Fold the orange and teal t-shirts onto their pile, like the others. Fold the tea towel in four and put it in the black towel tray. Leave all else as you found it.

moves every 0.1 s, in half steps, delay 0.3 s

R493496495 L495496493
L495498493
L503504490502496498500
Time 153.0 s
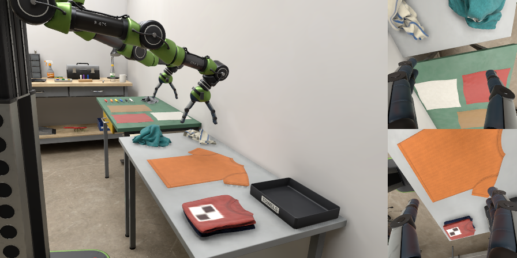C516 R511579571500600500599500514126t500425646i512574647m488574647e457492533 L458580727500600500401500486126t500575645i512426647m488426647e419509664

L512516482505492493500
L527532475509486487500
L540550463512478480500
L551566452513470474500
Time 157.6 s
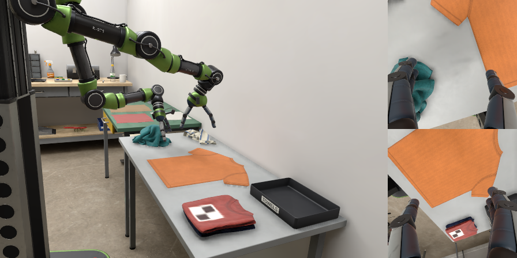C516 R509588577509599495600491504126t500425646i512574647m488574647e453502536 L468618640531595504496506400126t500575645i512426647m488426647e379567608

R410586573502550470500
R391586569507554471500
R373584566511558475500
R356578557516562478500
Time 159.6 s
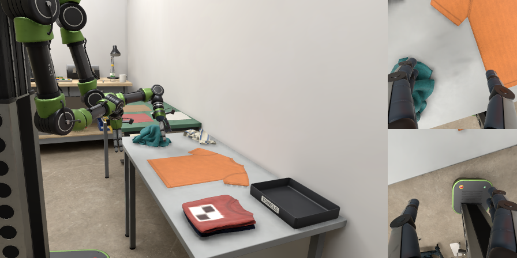C516 R410622601506600507522505402126t500425646i512574647m488574647e381569499 L468618640531595504496506400126t500575645i512426647m488426647e379567608

R483494494
hold
hold
hold
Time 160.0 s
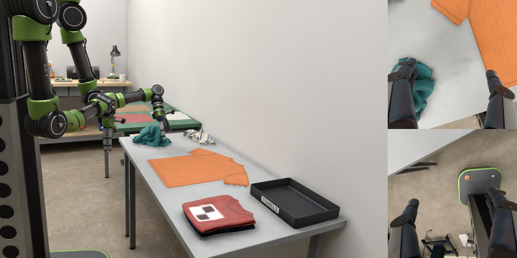C516 R401619599499599513514513402126t500425646i512574647m488574647e378569492 L468618640531595504496506400126t500575645i512426647m488426647e379567608

hold
hold
R498498496
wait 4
B504497503
B513493508
B524487514
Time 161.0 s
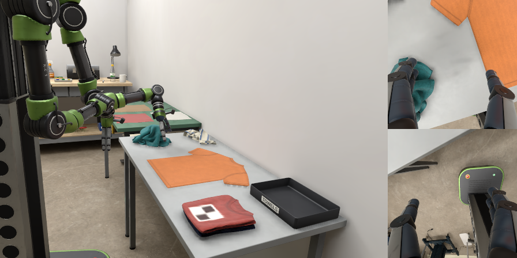C516 R400619599498599514514514402126t500425646i512574647m488574647e378569491 L468618640531595504496506400126t500575645i512426647m488426647e379567608

B534481519
B543476524
B550473529
B555470532
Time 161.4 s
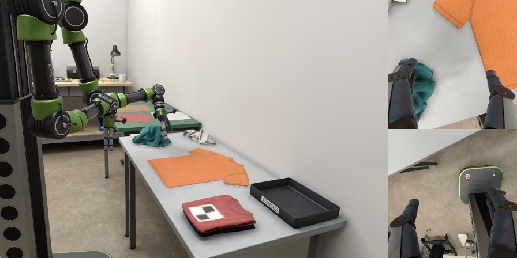C516 R404618598499599514516514402126t500425646i512574647m488574647e384569490 L471618640531595505499506400126t500575645i512426647m488426647e383567607

R500500500 B559468534
B561468535
B561468536
B559469535
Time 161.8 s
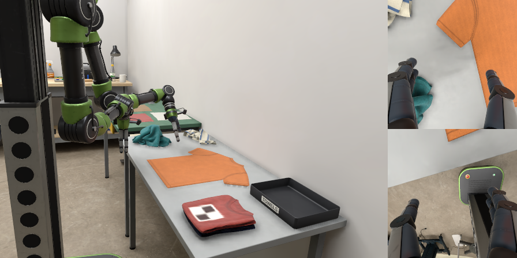C516 R423618593497599514524514404126t500425646i512574647m488574647e409569485 L486618642530595508508506400126t500575645i512426647m488426647e398567601

B555470532
B549473528
B542477524
B533482520
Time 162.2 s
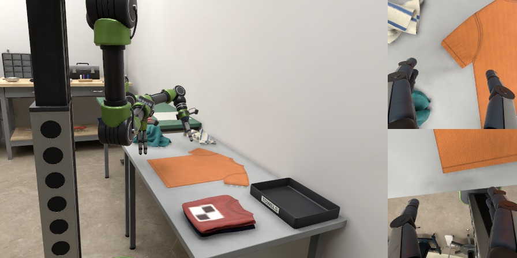C516 R444619591495599513534514407126t500425646i512574647m488574647e441569482 L502619646529595511518506402126t500575645i512426647m488426647e419567597

B523487514
B512493508
hold
hold
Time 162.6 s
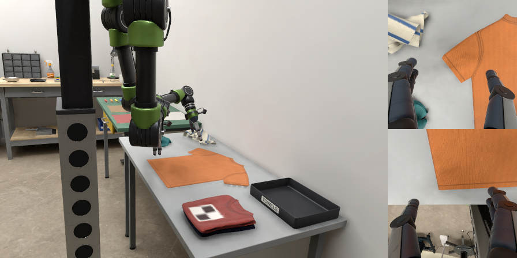C516 R457619591494599513540514409126t500425646i512574647m488574647e464569481 L512619649528595513524506403126t500575645i512426647m488426647e433567594

hold
hold
hold
hold
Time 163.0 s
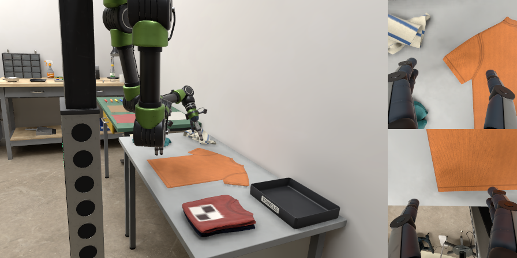C516 R458618591495599513541514410126t500425646i512574647m488574647e468569481 L512618650528595513525506403126t500575645i512426647m488426647e436567594

hold
hold
hold
R498504500498498498500t500508500i500492500m500492500 L500500498500500502500t500492500i500509500m500509500
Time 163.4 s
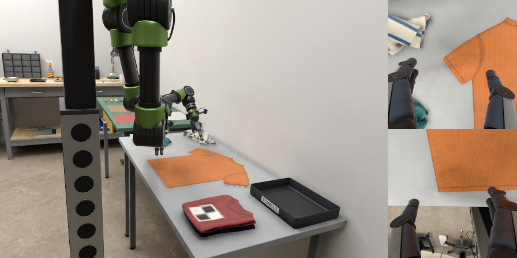C516 R459619591494599513541514410126t500425646i512574647m488574647e468569482 L513619650528595513525506403126t500575645i512426647m488426647e436567594

R498510504t500512500i500488500m500488500 L502502498498502504500t500488500i500512500m500512500
R499516508496496498500t500511500i500489500m500489500 L504504498t500489500i500511500m500511500
R497518510496496498500t500510499i500490499m500490499 L504504498498502504500t500489500i500511500m500511500
R495518511496496497500t500511500i500489500m500489500 L502504496498502504500t500489500i500511500m500511500
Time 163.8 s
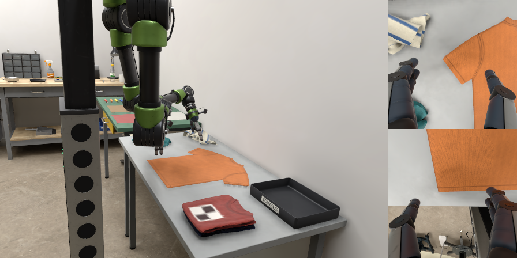C516 R458619591495599512541513410121t500430646i512569647m488569647e468569482 L512619650528595513525506403122t500570646i512432647m488432647e436567594

R495518511496496497500t500511500i500489500m500489500 L502504496499504506500t500489500i500511500m500511500
R495518509496496497500t500512500i500488500m500488500 L502506496t500489500i500511500m500511500
R495518511496496498500t500511500i500489500m500489500 L503506496499504506500t500489500i500511500m500511500
R495518511496496498500t500511500i500489500m500489500 L504506498499502506500t500489500i500511500m500511500
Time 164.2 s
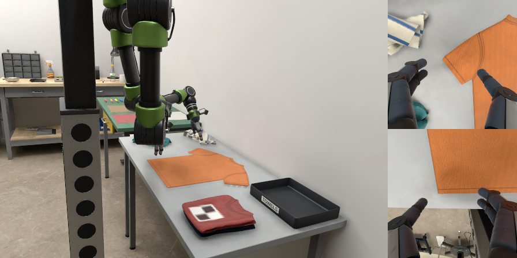C516 R458622593496599510543511410093t500444646i512554647m488554647e468569485 L513620650526596512524505403093t500556646i512446647m488446647e437567595

R495518511496496497500t500511500i500488500m500488500 L504504498499502506500t500489500i500511500m500511500
R495518511496496497500t500512500i500488500m500488500 L502504496499502506500t500489500i500512500m500512500
R495518509496496497500t500512500i500488500m500488500 L502504496498502504500t500488500i500512500m500512500
R495520509494496499500t500512500i500488500m500488500 L502504496498502504500t500488500i500512500m500512500
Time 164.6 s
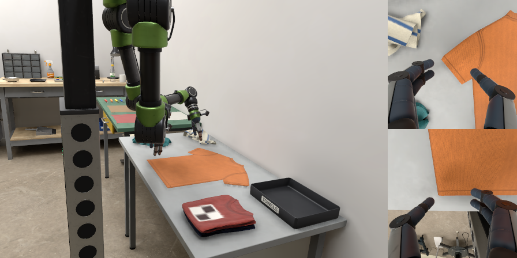C516 R458625595497600507545508411066t500458646i512541647m488541647e468569488 L514621649523597510522505402066t500542646i512459647m488459647e439566597

R497518508496496498500t500503499i500497499m500497499 L502504498498504504500t500492498i500506499m500506499
R497518510496496497500t500512497i500490498m500490498 L504506498499504506500t500497500i500503500m500503500
R497518508496496497500t500504500i500497500m500497500 L504506498499504506500t500492498i500506499m500506499
R497518508496496497500t500511497i500492498m500492498 L503506496499502506500t500484495i500512497m500512497
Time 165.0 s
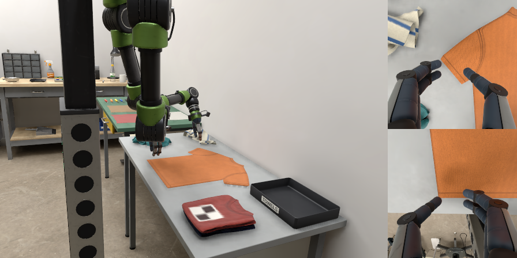C516 R457628596498600504547504412037t500472646i512527647m488527647e467568492 L514622649520598509520505402038t500528646i512473647m488473647e440566598

R495518509496496498500t500500501i500499501m500499501 L502506496497502506500t500497499i500503499m500503499
R495514509496496498500t500506499i500495499m500495499 L502508496t500506502i500497501m500497501
R497510506t500513496i500490497m500490497 L502510498497502506500
R497506504500496500500t500497501i500501501m500501501 L502512498
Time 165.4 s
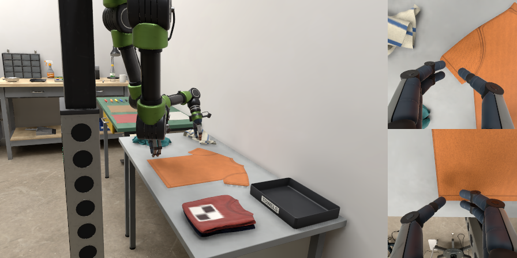C516 R457631598500600501549501413022t500481644i512520645m488520645e467568495 L514623649517598508518505402018t500516643i512481645m488481645e442565599

R496504502 L502514498499500506500
R496504502 L502514496497500506500
R496504502500498500500 L502514496497500506500
R496504502500496500500 L502514498497502506500
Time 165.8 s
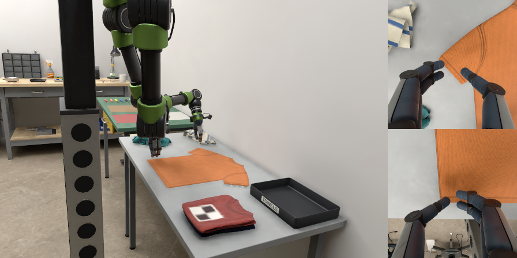C516 R456633599500600500551500414015t500484643i512517645m488517645e467567498 L515625649514599506517504402031t500525645i512477647m488477647e444564600

R496506502 L502516498499502506500
R496506502 L502516498499502506500
R497504504500498500500 L502516498499500506500
R497504504500498500500 L502514498497500506500
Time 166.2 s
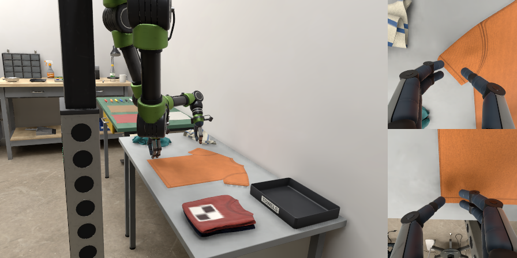C516 R456633600500600500552500415025t500478645i512521647m488521647e467567499 L515627649511599504517503401032t500525646i512476647m488476647e445564602

R496504502500496500500 L502514498497500506500
R496504502 L502514496497500506500
R496504502 L502514496497500506500
R496504502500498500500 L502514496497500506500
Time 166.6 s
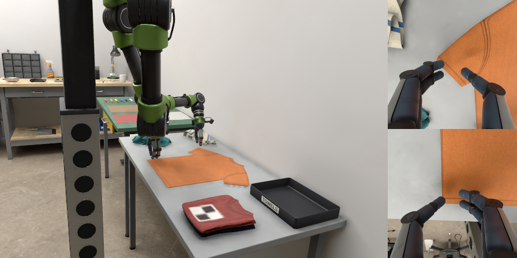C516 R455634601500600500553500415025t500478645i512521647m488521647e467567500 L515630649507600503517502401032t500525646i512476647m488476647e447563603

R496504502500496500500 L502514498497502506500
R496504502 L502516498499502506500
R498504502 L502514498499502506500
R498502502502498500500 L502510498
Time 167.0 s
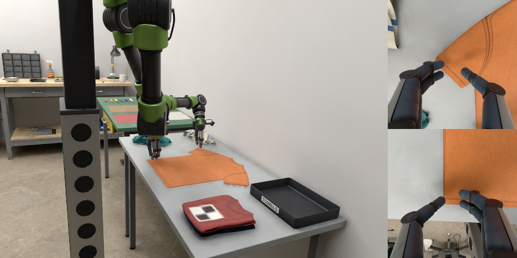C516 R455635602500600500555500416025t500478645i512521647m488521647e467566501 L516633648504600501517501401032t500525646i512476647m488476647e450561605

hold
hold
hold
hold
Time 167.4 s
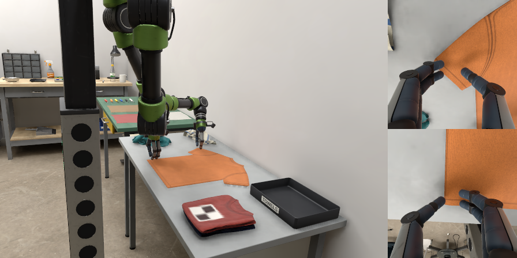C516 R455636603500600500556500417025t500478645i512521647m488521647e467566503 L516635648501600500516500401032t500525646i512476647m488476647e452560607

R500504498 L500502496
R500508498 L500508496
R500510496 L497512494
R500512496 L497514494
R500512496 L497512494
R502512496 L498512496
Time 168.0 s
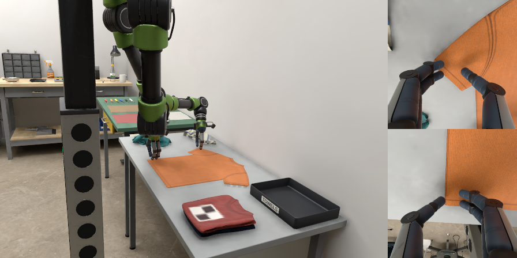C516 R455637603500600500556500417025t500478645i512521647m488521647e467566503 L516636648501600500516500401032t500525646i512476647m488476647e452560607

R502510498 L500510496
R500510498 L498510496
R500508498 L500508496
R500508498 L500506498
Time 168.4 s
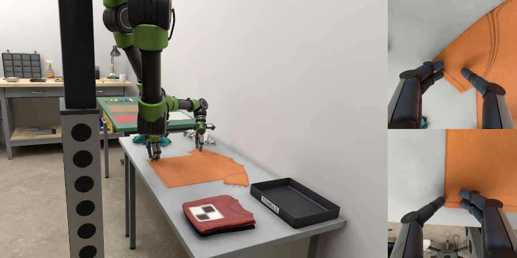C516 R455639602500600500556500417025t500478645i512521647m488521647e467566503 L516638648500600500516500401032t500525646i512476647m488476647e453560607

hold
hold
hold
hold
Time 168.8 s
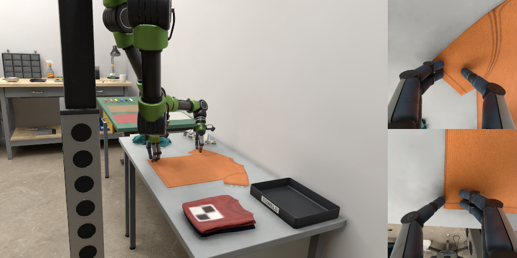C516 R455640603500600500556500417025t500478645i512521647m488521647e467566503 L516639648500600500516500401032t500525645i512476647m488476647e453560607

R500506498500500500500
Ri500501500 Li500499500
Rm500501500 Lm500499500
Lt500499500i500501500m500501500
R500504496t500502500i500499500m500499500 L500502496t500496499i500503499m500503499
R501502494t500508498i500494499m500494499 L499502494t500490497i500508498m500508498
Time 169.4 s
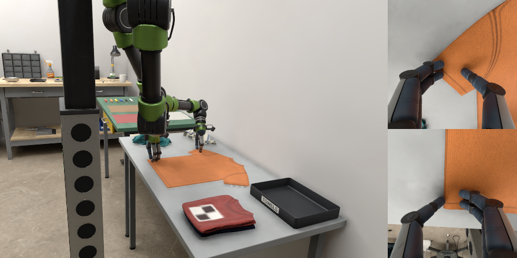C516 R455640603500600500556500417025t500478645i512521646m488521646e467566504 L516640648500600500515500401032t500525645i512476646m488476647e453559608

R501502492t500501500i500500501m500500501 L499500492t500482493i500514496m500514496
R503502492t500509497i500493499m500493499 L499500492t500475489i500520493m500520493
R501500492t500518492i500486495m500486495 L499498490t500479491i500517494m500517494
R503502492t500525487i500480492m500480492 L501498490t500488495i500511496m500511496
R503500492t500519490i500484493m500484493 L501498490t500494499i500507499m500508499
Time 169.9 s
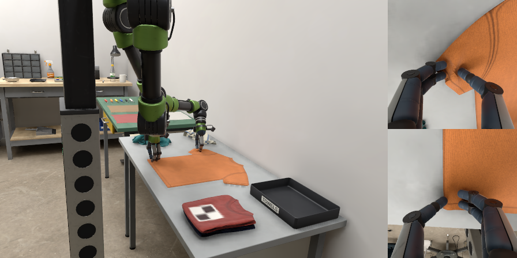C516 R455640602500600500556500417018t500482644i512518645m488518645e467566503 L516640647500600500515500401015t500515642i512484644m488484644e453560607

R503500492t500512495i500488496m500489496 L501498490t500498501i500504500m500505500
R503498492t500512495m500489496 L501498490t500495499i500506498m500507498
R503500492t500513494i500487495m500488496 L501498490t500495499i500506498m500506498
Rt500514493i500486494m500487495 L499498490t500493497i500508497m500508497
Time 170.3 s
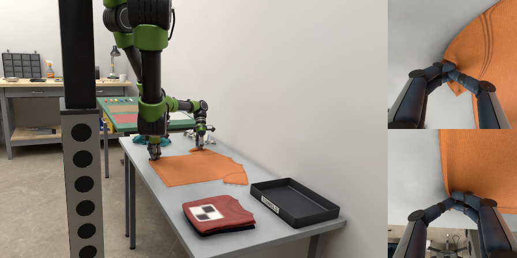C516 R456640602500600500556500417000t500496638i512508642m488507642e467566502 L516640646501600500516500401000t500501637i512495642m488495642e452560607

R501500494m500486494 L499498490t500493497
Rt500515492i500485494 Lt500494498i500507498m500507498
Ri500486494 Lt500496499i500505499m500505498
R500498496t500514493m500487494 Lt500497500i500504499m500505499
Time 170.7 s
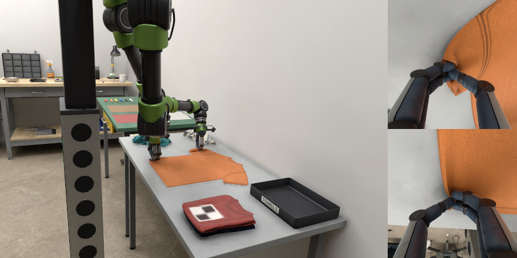C516 R456640601500600500556500417000t500496640i512507644m488507643e467566501 L516640645501600500516500401000t500501639i512495643m488495643e452560606

Rt500515492i500486493 Lt500494497i500507497m500507497
Rt500516491i500485493m500485493 Lt500485492i500514493m500514493
Lt500484490i500515492m500515492
R500500498 Li500515492m500515492
Rt500517490i500484492 Lt500485491m500515492
hold
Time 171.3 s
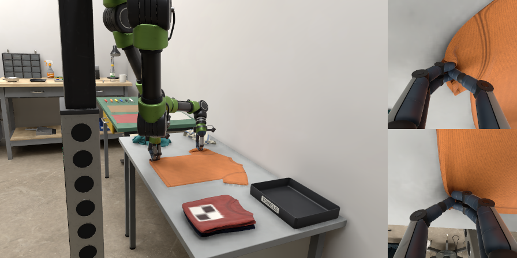C516 R456640600500600500556500417000t500497641i512507644m488506644e467567501 L516640644500600500516500401000t500500640i512497644m488496644e452561605

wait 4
R500496496 L501490494
R499492494 L505484487
R501490492 L506476483
R501488492 L506474481
R501488492 L506472481
R501488492 L504474481
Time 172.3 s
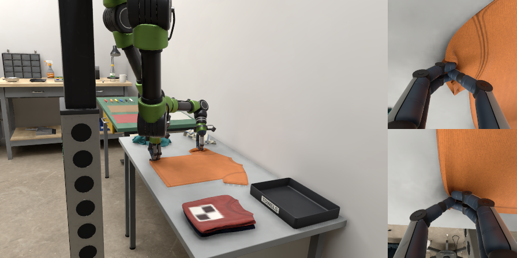C516 R456639600500600500556500417000t500497641i512507644m488506644e467567501 L517639644501600500516500401000t500500640i512497643m488497644e452561605

R501488492 L506474481
R501488492 L506474483
L505480487
hold
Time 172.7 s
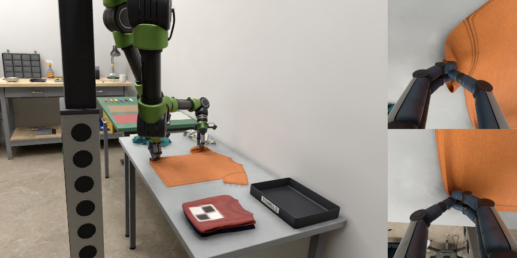C516 R457638599500600500556500417000t500497641i512507644m488506644e467567499 L518635641500600500516500401000t500500640i512497643m488497644e451562603

hold
hold
hold
hold
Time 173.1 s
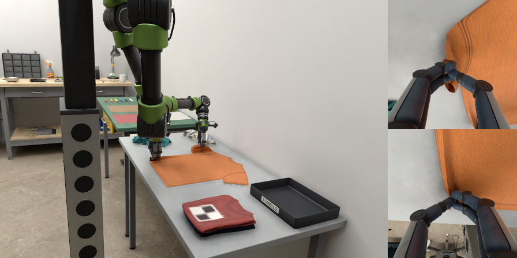C516 R457637599500600500556500417000t500497641i512507644m488506644e467567498 L519632640501600500516500401000t500500640i512497643m488497644e450562602

hold
hold
hold
hold
hold
hold
hold
hold
hold
hold
hold
hold
hold
hold
hold
hold
hold
Rt500516491
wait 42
R501494494502500500500 L503488488502498500500
R503492490504502502500 L507478477504496498500
R504488485508502503500 L510470469
R504488485509504505500 L512468464505496495500
R504488485511504505500 L512466466505496495500
R505488487509504505500 L512466466505494495500
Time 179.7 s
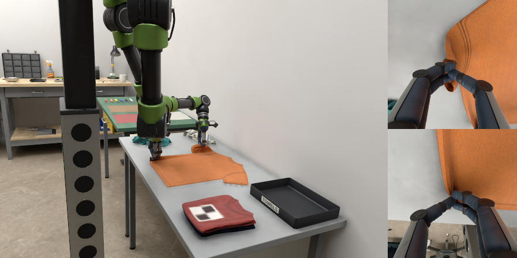C516 R457636598500600501556501417000t500497641i512507645m488506644e468567497 L519631639501600501516501401000t500500640i512497643m488497644e450563601

R505488487508504503500 L512466466505494495500
R504488485508504503500 L514466466505496495500
R506490483511504505500 L514470462505496495500
R506490481515504506500 L515474460508496497500
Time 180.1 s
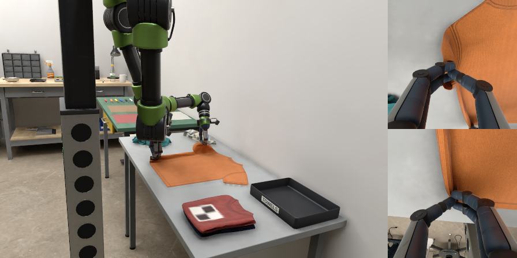C516 R458634596497600506554506416000t500497640i512507645m488506644e468568493 L521626634503600504519503402000t500500640i512497643m488497644e447564597

R508494479515504508500 L517478458508496497500
R508494479517504506500 L517480456510496499500
R508494479515504508500 L517480456510496499500
R507494477515504506500 L517482456510496499500
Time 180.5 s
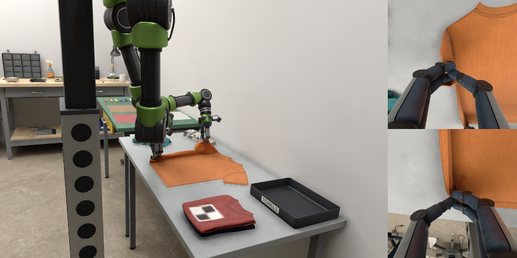C516 R459633594495599511552512415000t500497640i512507645m488506644e468569488 L523622629505600507521506402000t500500640i512497643m488497644e445565594

R508496479515504506500t500516491 L517492456510496501500
R507500477513504507500 L517504454510496501500
R510502479513504507500 L519516453510496503500
R510502479513504507500m500484492 L519520453510496503500
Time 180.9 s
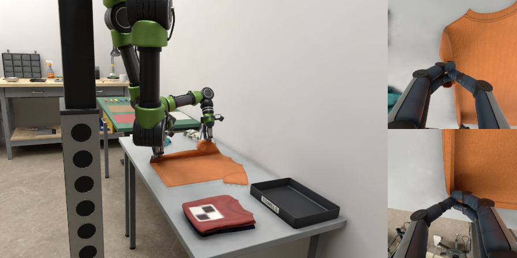C516 R460632592491598519550521416000t500497640i512507645m488506644e468569481 L526619623505599512523511403000t500500640i512497643m488497644e444566590

R508504479513504507500 L519522453511496505500
R508504479511504507500 L519522455513496505500
R506506481509504505500 L517524458513496505500
R506506483509504505500 L515528460513496505500
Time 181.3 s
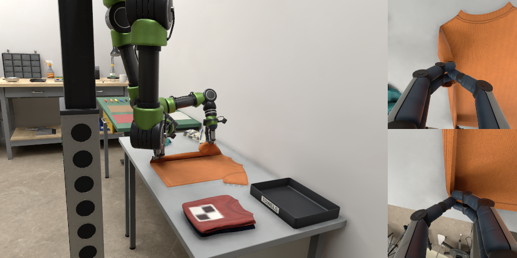C516 R461632589489596526547528417000t500498640i512507645m488506644e467569475 L529620616504598518525516405000t500500640i512497643m488497644e444567588

R504508485 L516530462511494505500
R504508485506502503500 L516530462511496505500
R504508485506502503500 L514530464511496505500
R505508487506502503500 L514532464511496505500
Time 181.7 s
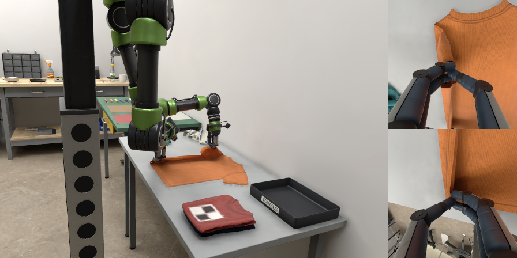C516 R463633586486594532544534417000t500498640i512507645m488506644e467569470 L532624609500597524527523407000t500500640i512497643m488497644e445566586

R503508488506502503500 L514532464511496505500
R503508488504502503500i500483492 L514532464511496507500
R503508488504504503500 L514530464511496507500
R505508487504504503500 L514528466511496505500
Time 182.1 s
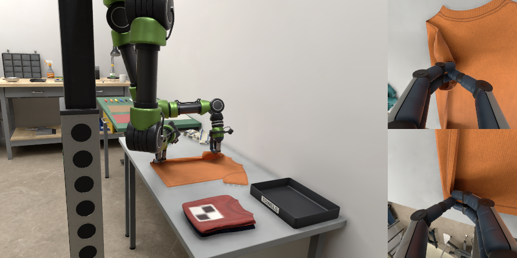C516 R464634584485592535543538418000t500498640i512507645m488506644e466569467 L534629604497595530528530409000t500500640i512497643m488497644e447566584

L509520475506496503500
Rt500516490i500483491 L506512483504498502500
hold
hold
